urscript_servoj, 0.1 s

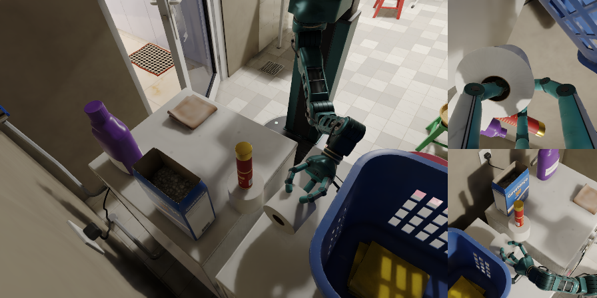R joints -41 64 67 -34 -94 33, 718 322 116, 99 -13 -4, 4 1 100, 35, tips 0 -29 151, 22 12 151, -21 12 151. Torso joints 381. Camera 1070 430 782, -43 -44 -79, -63 77 -9
servoj([-0.7069, 1.1171, 1.1763, -0.5920, -1.6441, 0.5842])
rq_move(195)
set_thumb([0.000, -0.029, 0.151])
set_index([0.022, 0.012, 0.151])
set_middle([-0.021, 0.012, 0.151])
set_torso([0.381])

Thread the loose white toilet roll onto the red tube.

servoj([-0.7102, 1.1395, 1.2465, -0.5664, -1.7449, 0.5306])
rq_move(220)
set_thumb([0.000, -0.023, 0.149])
set_index([0.018, 0.008, 0.149])
set_middle([-0.016, 0.007, 0.149])
